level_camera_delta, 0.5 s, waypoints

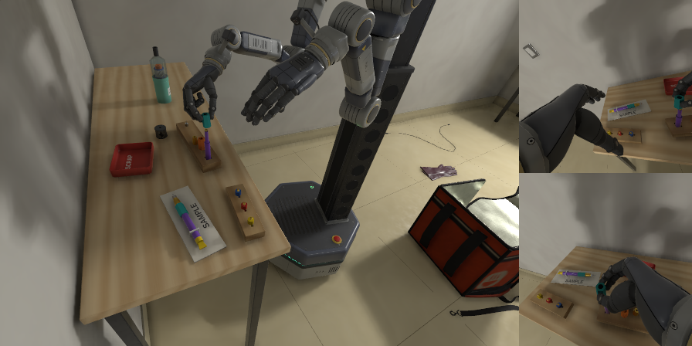R -122 372 645, 27 76 -60, -91 0 -42, 13, tips 15 33 124, 23 62 125, 6 59 125, -10 43 56, -22 42 50. L 33 280 525, -35 94 0, 66 24 71, 96, tips 15 12 123, 21 -106 124, 4 -106 125, -13 -107 122, -28 -104 102. Base. Camera 1323, 5 66 75, 100 -7 0

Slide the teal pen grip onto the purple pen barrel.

R498510505503500505487t501513496i499494498m500492496r500499500l501500500 L500500500500500500500
